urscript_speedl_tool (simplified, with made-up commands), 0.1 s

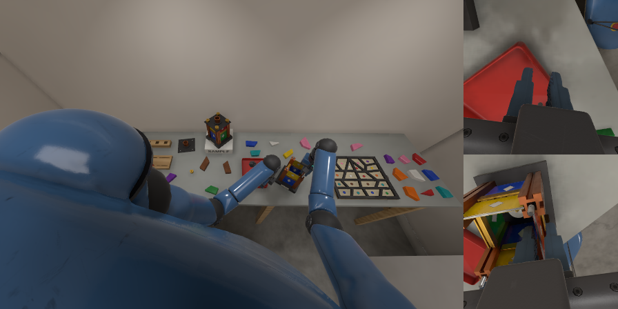R 391 741 384, -1 100 0, 81 0 -59, 14. L 173 797 341, 0 100 0, -72 0 -70, 21. Base. Camera 891, 0 83 56, 100 0 0

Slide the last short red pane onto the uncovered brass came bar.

right: speedl(in_tool([0.000, 0.000, 0.000, 0.00, 0.00, 0.00]), a=5)
right: rq_move(217)
left: speedl(in_tool([0.000, 0.000, 0.000, 0.00, 0.00, 0.00]), a=5)
left: rq_move(198)
set_base([0.000, 0.000, 0.00])
